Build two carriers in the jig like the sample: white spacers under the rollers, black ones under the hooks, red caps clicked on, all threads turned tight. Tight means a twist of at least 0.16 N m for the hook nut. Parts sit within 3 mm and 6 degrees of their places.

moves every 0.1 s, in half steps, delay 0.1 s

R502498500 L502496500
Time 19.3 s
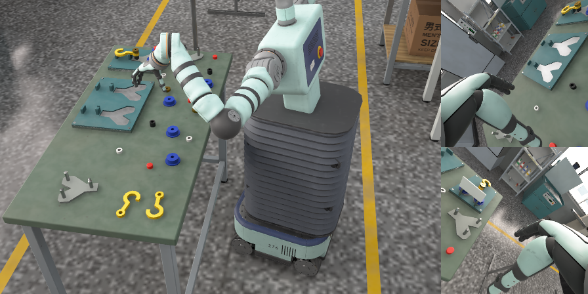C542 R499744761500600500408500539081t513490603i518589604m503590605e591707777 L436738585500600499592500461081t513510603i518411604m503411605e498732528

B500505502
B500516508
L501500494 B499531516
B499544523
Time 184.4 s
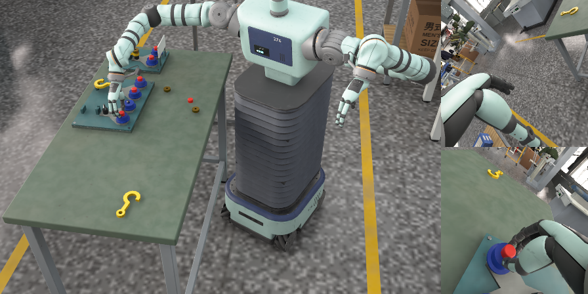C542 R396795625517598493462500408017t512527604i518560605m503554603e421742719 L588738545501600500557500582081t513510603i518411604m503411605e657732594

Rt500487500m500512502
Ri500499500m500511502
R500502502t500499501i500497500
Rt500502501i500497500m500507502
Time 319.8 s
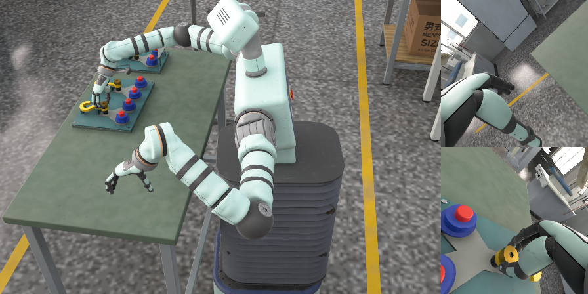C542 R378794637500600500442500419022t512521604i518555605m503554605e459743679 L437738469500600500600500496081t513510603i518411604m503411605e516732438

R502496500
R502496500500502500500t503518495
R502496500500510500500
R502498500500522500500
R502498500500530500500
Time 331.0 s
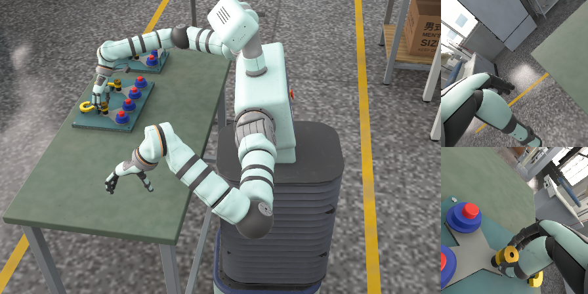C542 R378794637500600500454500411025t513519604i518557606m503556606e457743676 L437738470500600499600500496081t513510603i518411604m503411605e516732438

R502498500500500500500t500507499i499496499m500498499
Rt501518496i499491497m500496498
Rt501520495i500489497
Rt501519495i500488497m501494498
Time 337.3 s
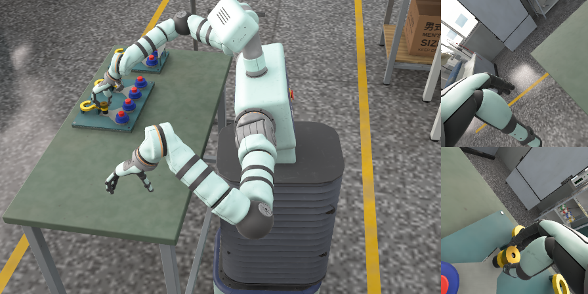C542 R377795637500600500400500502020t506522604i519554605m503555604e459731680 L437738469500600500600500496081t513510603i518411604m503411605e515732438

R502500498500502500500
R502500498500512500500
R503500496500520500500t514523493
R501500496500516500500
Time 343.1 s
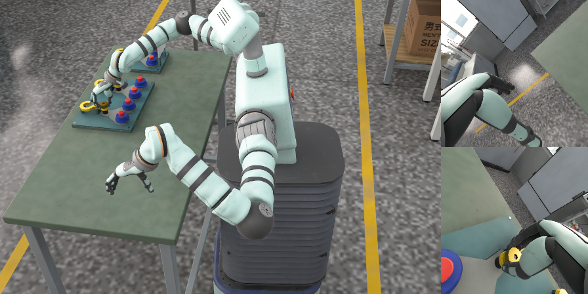C542 R378795636500600500401500484020t508523604i518552604m504558605e460732681 L437738469500600500600500496081t513510603i518411604m503411605e515732438

R502498502500500500500t507524491i499492498m500491497
hold
hold
Rt508523492m500490497
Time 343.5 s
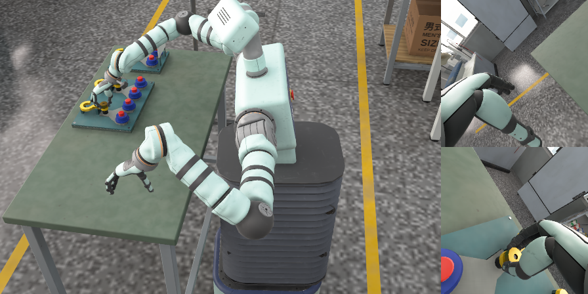C542 R378795636500600500401500484020t509523604i518553604m504558605e460732682 L437738469500600500600500496081t513510603i518411604m503411605e515732438

R502498500500500500500
Rt509523492i499491497
R502498502
Rt500519493i500490497m500486496
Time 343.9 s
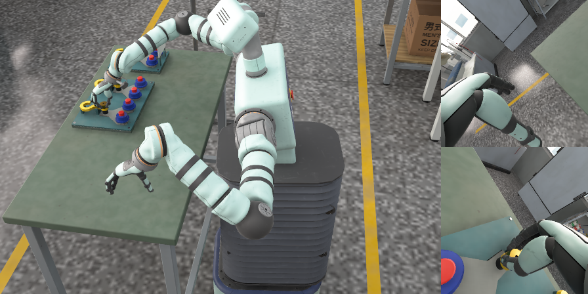C542 R378795635500600500401500483012t518530602i517550604m503558605e460732682 L437738469500600500600500496081t513510603i518411604m503411605e515732438

hold
Rt496507497i500491497m500490497
Rm501489497
Rt496505497
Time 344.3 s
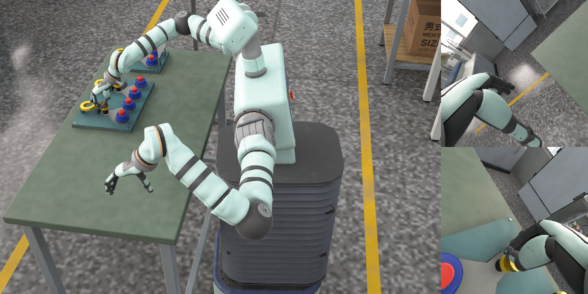C542 R378794635500600500401500483000t520542598i518546603m503554605e460732682 L436738469501600500600499496081t513510603i518411604m503411605e516732438

Rt496501498i499495498m501491497
Rt494489503i500505501m500499499
Rt493476505i500515503m500506500
Rt494474505i500518503m500508500
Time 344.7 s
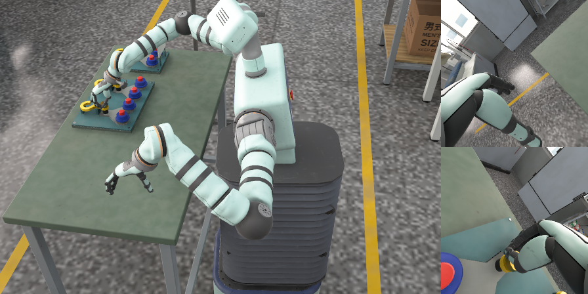C542 R378794635500600500401500483002t519538599i517549604m503555605e460732682 L436738469501600500600499496081t513510603i518411604m503411605e516732438

Rt492473504i500513501m500508500
Rt494483502i500505500
Rt498495501m500502500
Rt500502500
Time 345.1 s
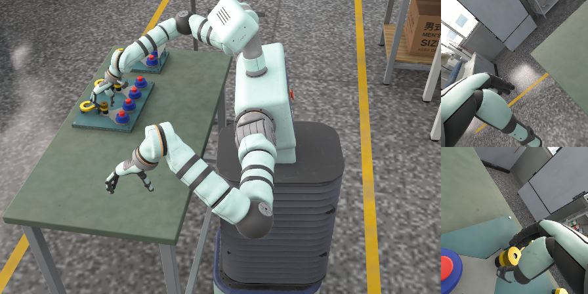C542 R378795636500600500401500484041t512511604i517565606m503563605e460732682 L437738470500600499600500496081t513510603i518411604m503411605e515732438

Ri500499499
Rt501503500
hold
Rt500502501i500499500
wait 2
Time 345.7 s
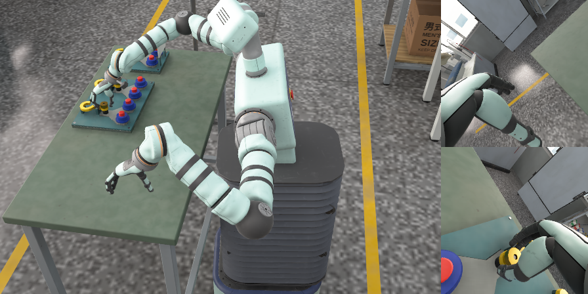C542 R378795636500600500401500484036t513515604i517563605m503563605e460732682 L437738469500600500600500496081t513510603i518411604m503411605e516732438

R502496502
R497496510500502500500m500499500
R494496517502500502500t500501500i500499500m500500501
R496496514502486502500m500498500
R499498506500466500500m500499500
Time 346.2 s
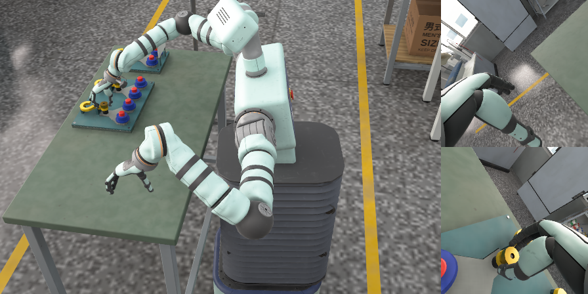C542 R377794638500600500401500484034t512516605i517563605m503563605e460732682 L437738469500600500600500496081t513510603i518411604m503411605e516732438

R502498502500444500500
R504498503500426500500
R502498502500418500500
R502498500500420500500t500503500i500497500m500497500
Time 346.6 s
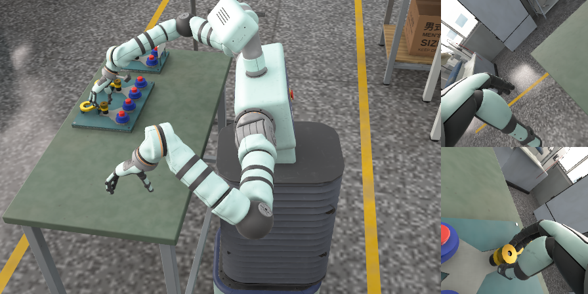C542 R377794638500600501415501447033t513516605i517562605m503562605e461735683 L437738469500600500600500496081t513510603i518411604m503411605e516732438

R504496501498434502500t500505500i500495500m500495500
R504496499498452502500t500506500i500495500m500495500
R504498499500474500500t500505500i500499500m500495500
Rt500503500m500495500
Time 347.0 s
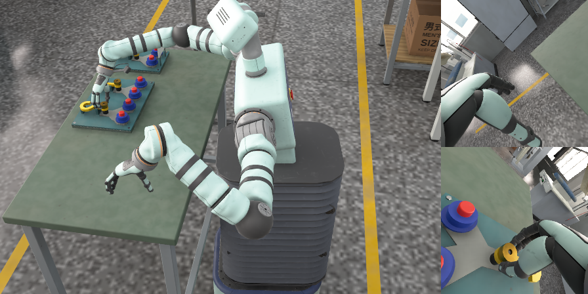C542 R377794638500600500451499413026t513520605i517559606m503558605e457743677 L436738469500600500600500496081t513510603i518411604m503411605e516732438

R502496502t500500499m500495500
Rm500494500
Rt501510497i500492498m500498498
Rt502520494i500486496m500496497
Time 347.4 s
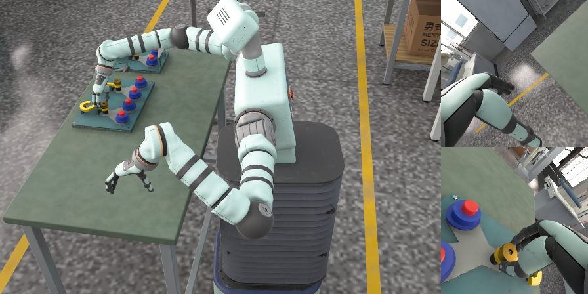C542 R377794638500600500454500411023t513521604i517559606m503553606e456743676 L437738469500600500600500496081t513510603i518411604m503411605e516732438

Rt502520494
Rt501518495
R504496501500502500500
R504498501500514500500t502520494i499485496m501496499
R504498501500526500500t502522492i499484495m501495498
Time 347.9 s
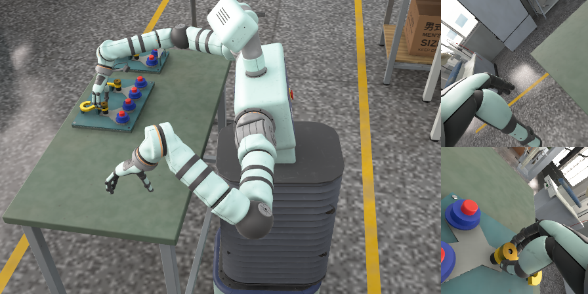C542 R377795638500600500453500412019t513523604i518558605m503552604e456743676 L437738469500600499600500496081t513510603i518411604m503411605e516732438

R504500501500534502500t503523492i499483495m500494498
R502500500500540500500t504524491i499482494m500493497
R502500500500540500500
R502502500500538500500t508524491e505476509
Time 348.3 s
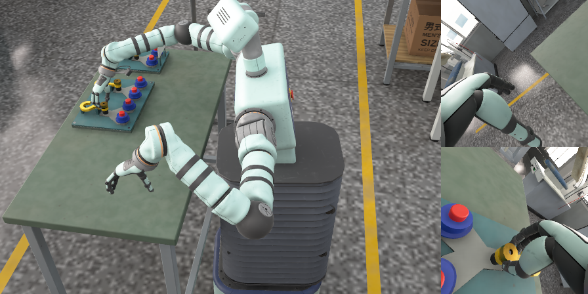C542 R377795638500600500433500426018t509524604i518557605m503553605e459741681 L437738469500600500600500496081t513510603i518411604m503411605e516732438

R502500500500524500500
hold
Rt512524491i499484495
hold
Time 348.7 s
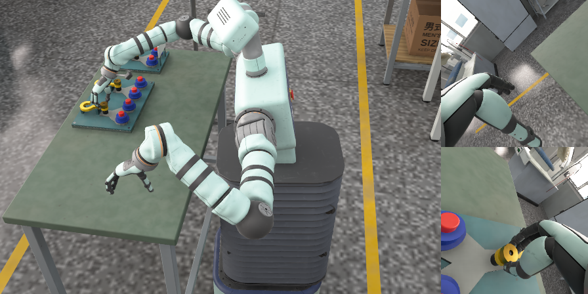C542 R377795638500600500421500439018t507524604i518556605m503553605e461737682 L437738469500600500600500496081t513510603i518411604m503411605e516732438

R502498500
Rt513524491
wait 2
Rt511521493i498485495m500494498
Rt505509498i499493498m500499499
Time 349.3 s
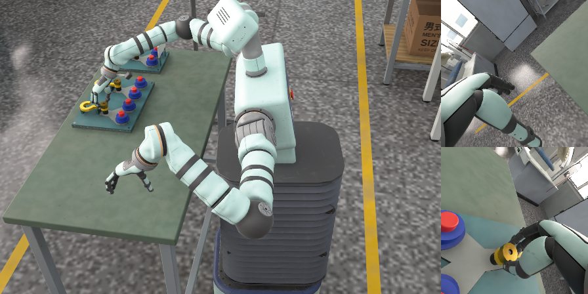C542 R377795638500600500421500439017t508525604i519557605m503551604e461737682 L437738470500600499600500496081t513510603i518411604m503411605e516732438

Rt499500500i499500500m500502500
Rt500499500i500501500m500503500
Rt500498500i500501500
Rt501498500i500502500m500503501
Rt501495500i500504500m500506501
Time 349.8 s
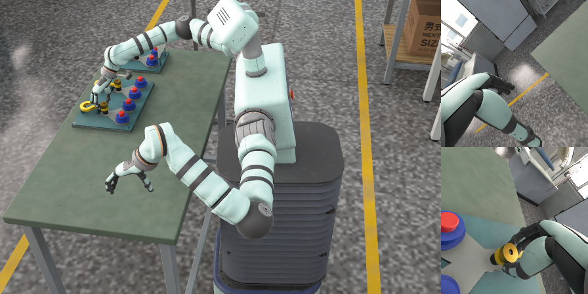C542 R377795638500600500421500439022t507522604i519559605m503554604e461737682 L437738469500600500600500496081t513510603i518411604m503411605e516732438

Rt504492500i499506500m501510501
Rt504494501i499503500m501510501
Rt503497501i499500500m501509501
Rt502500501
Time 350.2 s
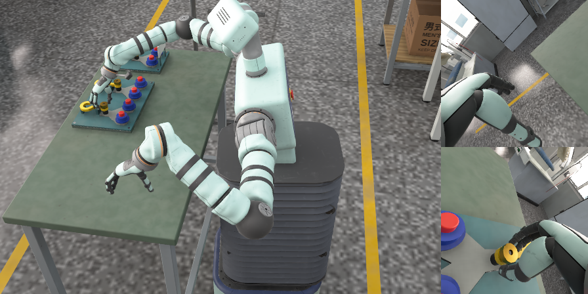C542 R377795638500600500421500439036t511515604i519564606m504563605e461737682 L437738469500600500600500496081t513510603i518411604m503411605e516732438

Rt501501500
Rt501501500m500499500
Rm500497500
Rm500496500
hold
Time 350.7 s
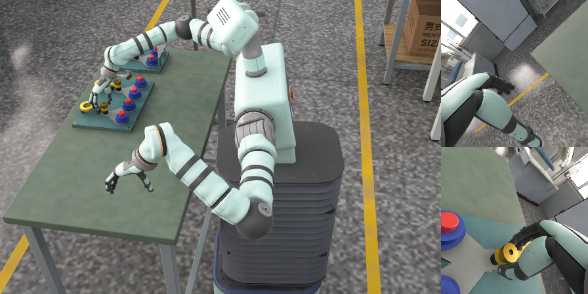C542 R377795638500600500421500439036t512516605i518563606m504565605e461737682 L437738469500600500600500496081t513510603i518411604m503411605e516732438

hold
hold
R502482502
R502462502t500498500i500502500m500502500
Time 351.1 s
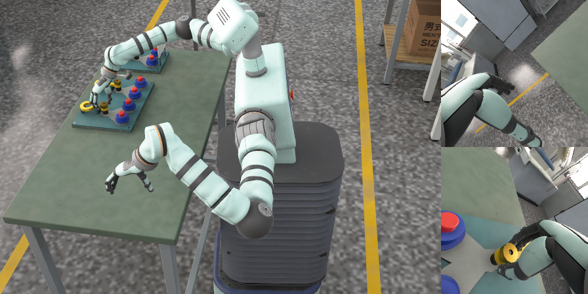C542 R377795638500600500421500439034t512516605i518563606m504563605e461737682 L437738469500600500600500496081t513510603i518411604m503411605e516732438

R505436505t500492500i500508500m500508500
R509416511t500487500i500512500m500512500
R518408531
R527410552
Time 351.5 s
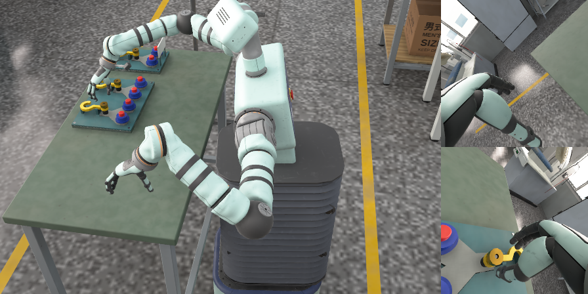C542 R378782639500600500421500439048t512509605i518570606m504570606e462731684 L437738469500600500600500496081t513510603i518411604m503411605e516732438

R530424561
R530438561
R524458548
R514474530
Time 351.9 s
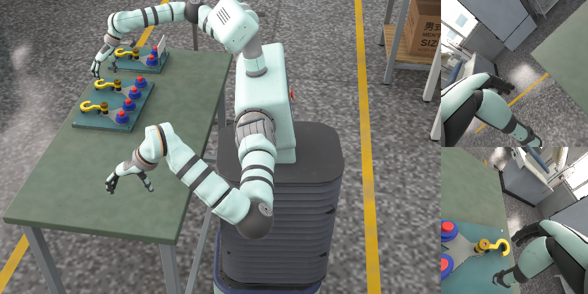C542 R383766651499600500421500439059t512503605i518575606m504575605e470724691 L437738470500600500600500496081t513510603i518411604m503411605e516732438

R508486513
hold
hold
hold
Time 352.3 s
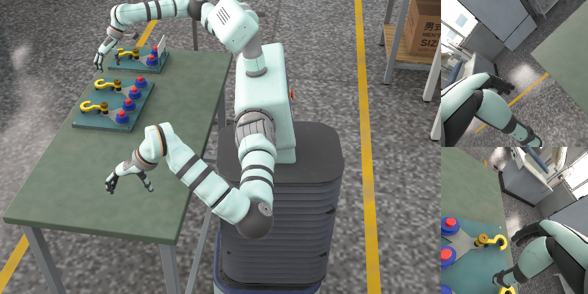C542 R385762655500600500421500439060t512503605i518575606m504575605e472722692 L437738469500600499600499496081t513510603i518411604m503411605e516732438

hold
hold
hold
hold
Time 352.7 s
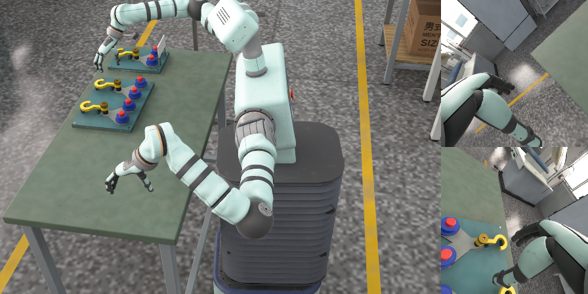C542 R385762655500600500421500439060t512503605i518575606m504575605e472722692 L437738470500600499600500496081t513510603i518411604m503411605e516732438

hold
hold
hold
hold
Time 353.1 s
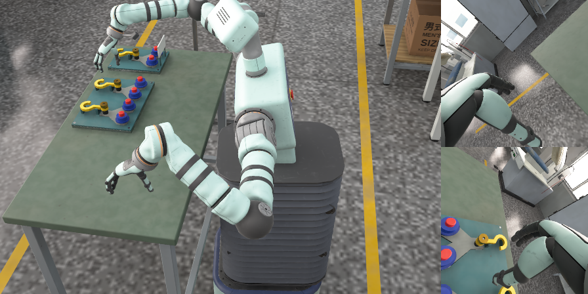C542 R385762655500600500421500439060t512503605i518575606m504575605e472722692 L437738470500600499600500496081t513510603i518411604m503411605e516732438

done
